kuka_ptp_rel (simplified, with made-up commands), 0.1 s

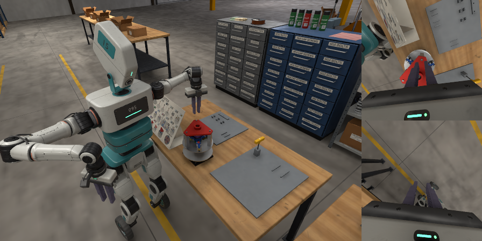R joints 128 66 -121 113 -75 89 -77, 399 -328 1028, 0 0 -100, -86 -50 0, 30. L joints 80 93 -50 132 -68 112 -160, 263 375 1082, 0 0 -100, 40 92 0, 19. Torso joints 385. Base. Camera 1042 -475 1789, -61 56 -56, 70 72 -5

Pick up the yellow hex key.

R: PTP_REL {A1 -0.02, A2 0.09, A3 -0.02, A4 -0.04, A5 -0.03, A6 -0.01, A7 -0.11}
L: PTP_REL {A1 0.04, A2 -0.16, A3 0.06, A4 0.04, A5 0.04, A6 0.10, A7 0.21}
SET_base({forward 0.3, left 0.0, turn_left -0.67})
